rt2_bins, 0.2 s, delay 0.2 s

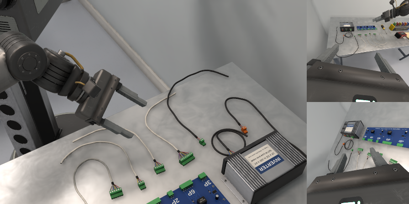R 494 -432 195, 79 4 -61, -21 -92 -33, 71. L 445 36 286, 38 -81 -44, -92 -38 -10, 110. Camera 664 -978 824, -15 68 -71, 98 19 -3

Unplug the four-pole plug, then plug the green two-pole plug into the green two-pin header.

0 150 138 114 123 137 113 106 128 128 128 128 128 128 0
